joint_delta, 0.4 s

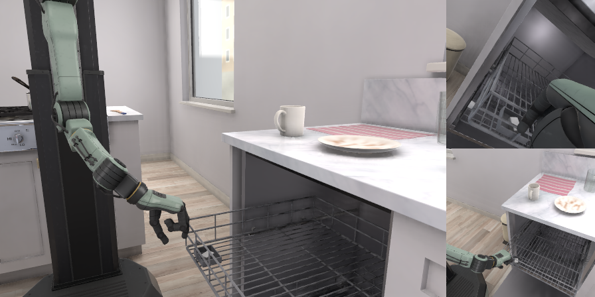R joints -16 -1 76 49 -59 -84, 427 258 646, 5 17 -98, 19 97 17, 21, tips 20 28 149, 20 84 150, 8 53 89, -13 48 79. Torso joints 673. Camera 1250 48 1082, -89 40 -20, 41 91 0

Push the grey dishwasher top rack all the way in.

R502510476509496481501t499500500i500500500m500500500r500500500
